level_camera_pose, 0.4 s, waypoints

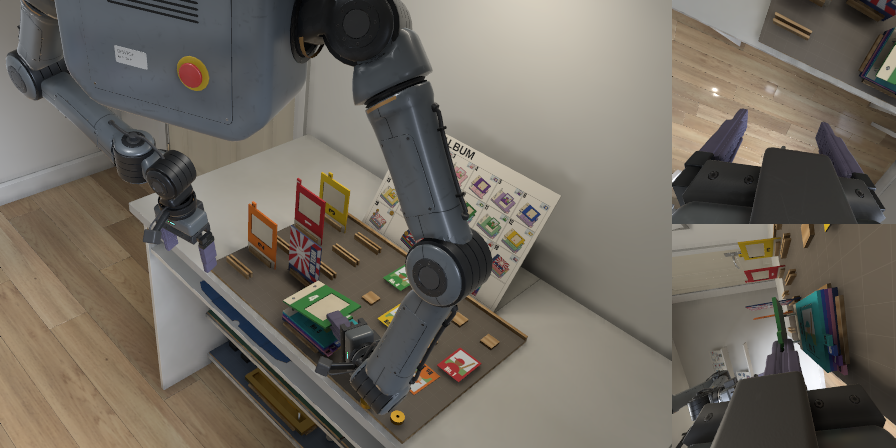R 80 970 968, -42 17 89, 12 98 -13, 3. L -218 888 1048, 9 99 14, 83 0 -56, 94. Base. Camera 1053, 5 60 80, 100 -8 0
R520743492458517589512598487003 L446722512509599514583500444094 B500500500

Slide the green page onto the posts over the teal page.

R520744492458517589512598487000
